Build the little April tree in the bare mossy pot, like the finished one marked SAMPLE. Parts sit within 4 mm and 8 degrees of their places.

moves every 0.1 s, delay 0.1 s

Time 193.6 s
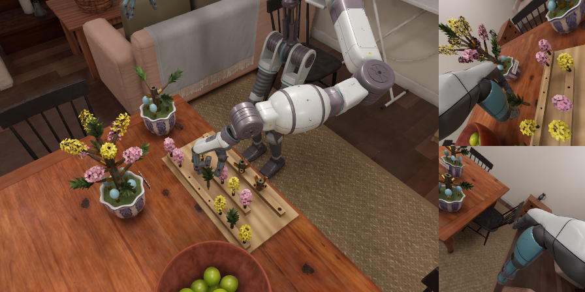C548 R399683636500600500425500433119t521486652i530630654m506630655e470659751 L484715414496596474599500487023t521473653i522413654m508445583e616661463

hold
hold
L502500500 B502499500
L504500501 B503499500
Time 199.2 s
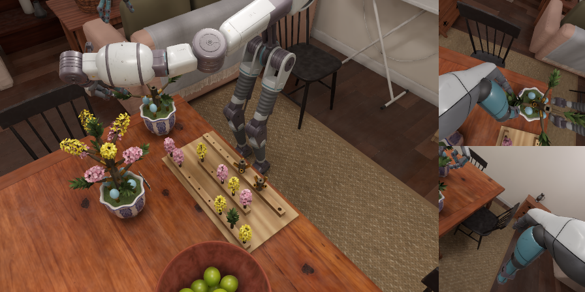C548 R371683628500600500425500433119t521486652i530630654m506630655e442659743 L394701499569567528572439466022t521472653i522414655m508445583e485650492

hold
L500500500500500500500
hold
hold
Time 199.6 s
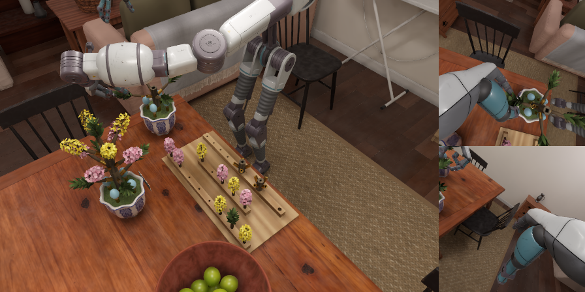C548 R372683628500600500425500433119t521486652i530630654m506630655e442659743 L394701499569567528572440467022t521472653i522414655m508445583e485650492

hold
L503501500501499501500
L506503502501498501500
L507504502
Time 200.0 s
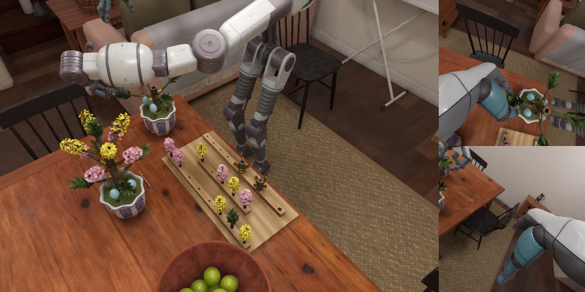C548 R371683628500600500425500433119t521486652i530630654m506630655e442659743 L395702500568567529573440467022t521472653i522414655m508445583e487652490

L505503503
L503502503
L503503504
L505504504t501496500
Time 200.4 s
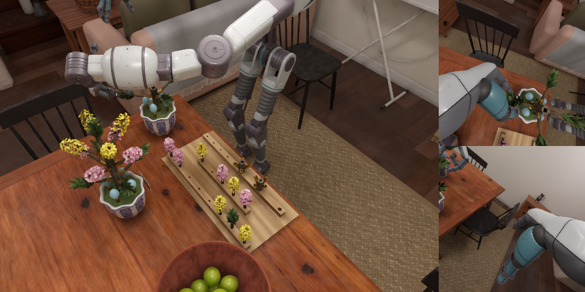C548 R371683628500600500425500433119t521486652i530630654m506630655e442659743 L397703501568567530573440467022t521472653i522414655m508445583e490654489

L507505504
L508505505e509505493
L507505505e508504493
L504504503e505503497
